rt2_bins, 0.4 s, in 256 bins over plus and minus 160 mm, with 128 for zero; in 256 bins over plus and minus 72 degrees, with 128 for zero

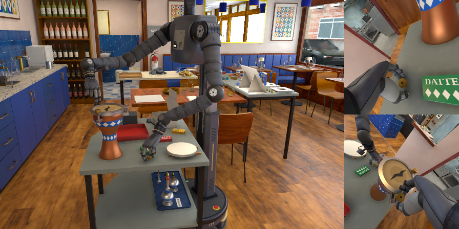R 621 -44 295, 0 0 -100, 0 100 0, 19, tips 16 30 124, 24 64 125, 6 64 125, -10 42 56, -22 42 51. L 417 212 15, 0 0 -100, -93 -36 0, 38, tips 15 -21 124, 24 -74 125, 6 -73 125, -10 -41 58, -22 -41 53. Base. Camera 921 1419 666, -45 -84 -30, -88 47 0

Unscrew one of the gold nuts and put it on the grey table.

0 128 128 128 128 128 128 244 128 128 128 128 128 128 128 128 128 128 128 128 128 128 128 128 129 135 128 128 128 121 129 130 128 128 126 128 129 128 128 128 128 131 128 128 129 128 128 128
